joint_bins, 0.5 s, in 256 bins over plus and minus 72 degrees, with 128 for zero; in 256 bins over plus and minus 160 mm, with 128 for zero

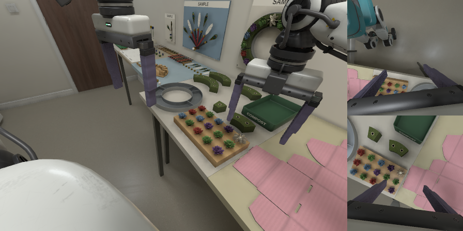R joints 103 -9 -81 50 -84 103 -119, 504 72 131, 0 0 -100, 0 -100 0, 128. L joints 0 123 25 112 130 -98 32, 326 353 214, 0 0 -100, 0 100 0, 128. Torso joints 280. Base. Head 40 38. Camera 136 55 401, 60 50 -62, 64 -77 0

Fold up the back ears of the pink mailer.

128 128 128 128 128 128 128 255 128 128 128 128 128 128 128 255 128 128 128 106 128 128
